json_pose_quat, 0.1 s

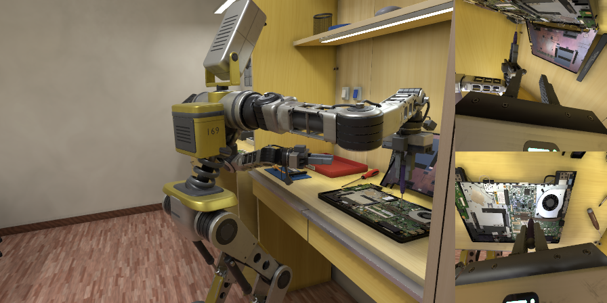R 292 -494 127, 0 0 -100, -7 -100 0, 13. L 260 -274 140, 46 -89 0, 89 46 0, 36. Base. Camera -572 -837 399, 58 78 -22, 80 -60 -5
{"right": {"position": [0.292, -0.494, 0.127], "rotation": [0.001, 0.999, -0.036, 0.001], "gripper": 0.013}, "left": {"position": [0.260, -0.274, 0.140], "rotation": [0.605, 0.367, 0.603, -0.367], "gripper": 0.036}, "base": [0.000, 0.000, 0.000]}

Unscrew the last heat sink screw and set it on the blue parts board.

{"right": {"position": [0.292, -0.494, 0.128], "gripper": 0.000}}
